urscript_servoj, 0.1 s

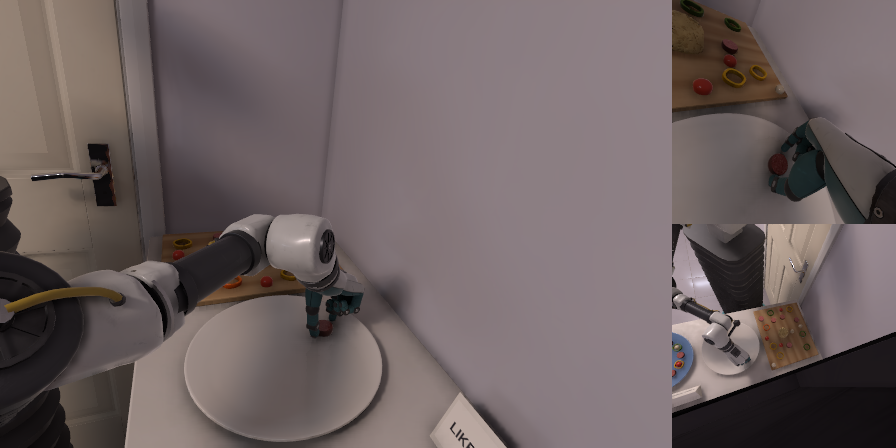R joints -12 49 102 39 -50 15, 410 -461 24, 0 0 -100, 100 -5 0, 24, tips 15 19 125, 15 74 126, 6 43 74, -10 41 66, -21 39 59. Torso joints 438. Base. Camera -54 -701 432, 82 42 -39, 50 -86 11
servoj([-0.2083, 0.8592, 1.7792, 0.6720, -0.8695, 0.2675])
rq_move(190)
set_thumb([0.015, 0.019, 0.125])
set_index([0.015, 0.074, 0.126])
set_middle([0.006, 0.043, 0.074])
set_ring([-0.010, 0.041, 0.066])
set_little([-0.021, 0.039, 0.059])
set_torso([0.438])
set_base([0.000, 0.000, 0.0000])

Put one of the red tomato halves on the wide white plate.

servoj([-0.2157, 0.8917, 1.8065, 0.6822, -0.8791, 0.2987])
rq_move(191)
set_thumb([0.015, 0.020, 0.125])
set_index([0.015, 0.073, 0.126])
set_middle([0.006, 0.044, 0.074])
set_ring([-0.010, 0.040, 0.066])
set_little([-0.021, 0.039, 0.058])
set_base([0.000, 0.000, 0.0006])
